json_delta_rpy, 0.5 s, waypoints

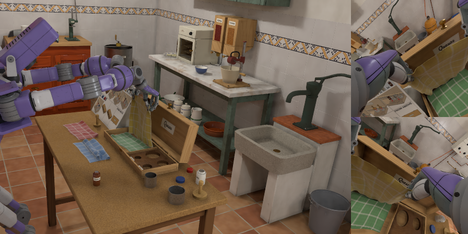R 734 -93 246, 0 0 -100, 100 0 0, 0, tips 15 43 125, 22 50 126, 3 46 124, -13 47 122. L 734 99 246, 0 0 -100, -100 0 0, 0, tips 15 -41 124, 21 -49 125, 6 -47 126, -13 -47 122. Base. Camera -56 -1684 877, 48 80 -35, 87 -49 8

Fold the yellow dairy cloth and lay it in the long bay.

{"right": {"position": {"x": -25.4, "y": -1.4, "z": -22.8}, "thumb": {"thumb_x": 4.8, "thumb_y": 32.7, "thumb_z": -16.7}, "index": {"index_x": -3.3, "index_y": -21.9, "index_z": -10.7}, "middle": {"middle_x": 1.9, "middle_y": -7.6, "middle_z": -4.4}}, "left": {"position": {"x": -25.1, "y": -0.7, "z": -23.4}, "rotation": {"roll": 0.0, "pitch": 0.1, "yaw": 0.0}, "thumb": {"thumb_x": 3.5, "thumb_y": -32.4, "thumb_z": -17.3}, "index": {"index_x": -2.9, "index_y": 20.7, "index_z": -9.9}, "middle": {"middle_x": -1.3, "middle_y": 9.6, "middle_z": -5.5}, "ring": {"ring_x": 0.0, "ring_y": 0.1, "ring_z": 0.0}}, "base": {"forward": 0.0, "left": -0.2, "turn_left": 0.0}}
